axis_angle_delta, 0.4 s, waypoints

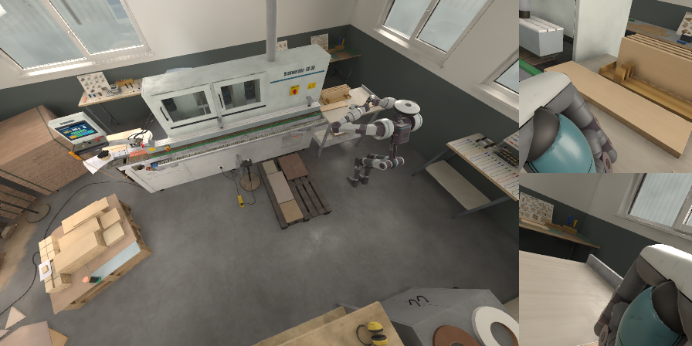R 808 -217 964, 50 -11 -86, 68 -56 47, 0, tips 29 54 100, 26 59 153, 9 55 93. L 686 127 1007, 55 -36 -75, -58 -81 -4, 0, tips 29 -54 100, 26 -59 153, 9 -55 93. Base. Camera -1007 1931 2645, 53 -12 -84, -27 -96 -4

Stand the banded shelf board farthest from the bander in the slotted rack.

right position: -3.8 -9.7 1.0; rotation: 0.33 0.50 0.80 0.8; thumb: 0.0 0.1 0.0; index: 0.0 0.1 0.0
left position: 0.0 -3.0 -1.2; rotation: 0.09 -1.00 0.00 2.5; thumb: 0.0 -0.1 -0.1; index: 0.0 -0.1 0.0
base: 0.0 0.0 0.0
